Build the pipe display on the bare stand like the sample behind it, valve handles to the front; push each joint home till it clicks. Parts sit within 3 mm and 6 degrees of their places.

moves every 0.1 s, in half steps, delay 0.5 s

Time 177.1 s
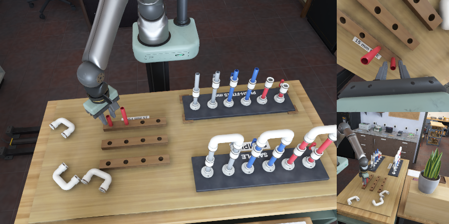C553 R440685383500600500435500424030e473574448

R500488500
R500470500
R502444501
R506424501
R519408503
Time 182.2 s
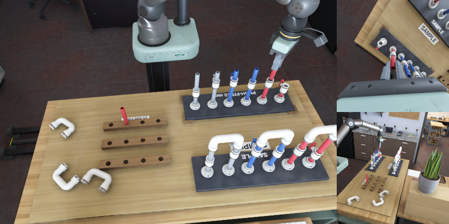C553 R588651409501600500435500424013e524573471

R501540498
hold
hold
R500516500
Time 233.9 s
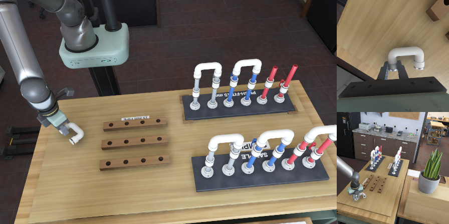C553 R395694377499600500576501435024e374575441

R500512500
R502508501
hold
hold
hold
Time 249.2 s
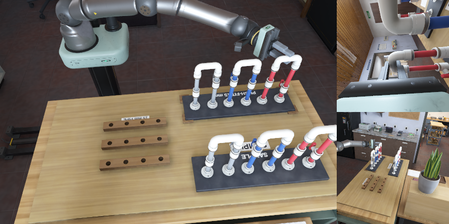C553 R598642409556498417501600498020e478626477

R500518500504500502500
R500500500500500500500
R498496499498500499500
hold
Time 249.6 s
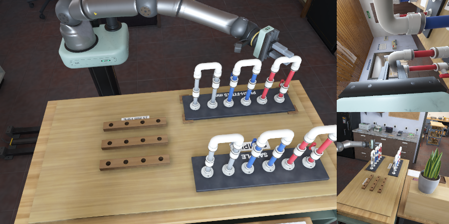C553 R598642409556498417501600498020e478627477

hold
R498496499498500499523
hold
hold
hold
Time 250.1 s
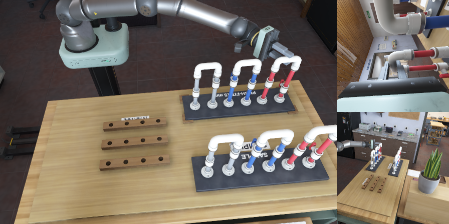C553 R598642409556499417500600499020e478625477

hold
R496500507
R488500518
R476500535
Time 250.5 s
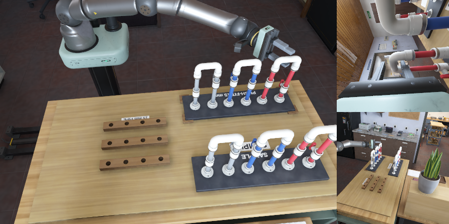C553 R598642409556498417501600498043e478625477

R466500550
R459496562e477426522
R456490567e474430522
R465480563
R477470554
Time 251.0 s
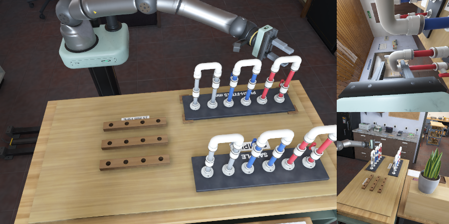C553 R596642412556498417501600498043e477618479

R486472533
R494478519
R500488509
R501496503
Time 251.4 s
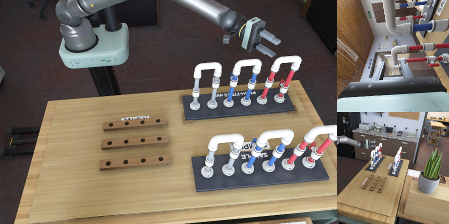C553 R587640425556497418501600498043e472603485

hold
hold
hold
hold
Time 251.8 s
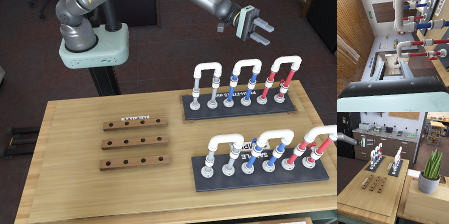C553 R585635432556498417501600498043e469599487

hold
hold
hold
hold
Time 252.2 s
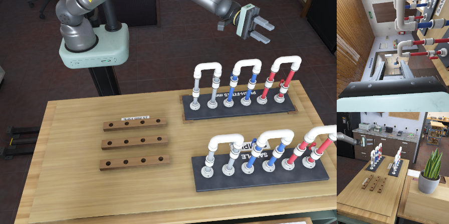C553 R585635432556498417501600498043e469599487

hold
hold
hold
hold
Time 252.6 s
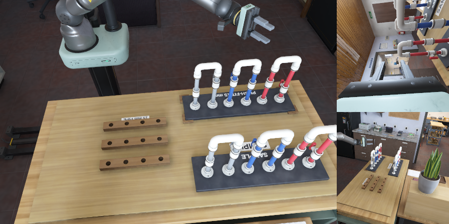C553 R585635432556498417501600498043e469599487

done
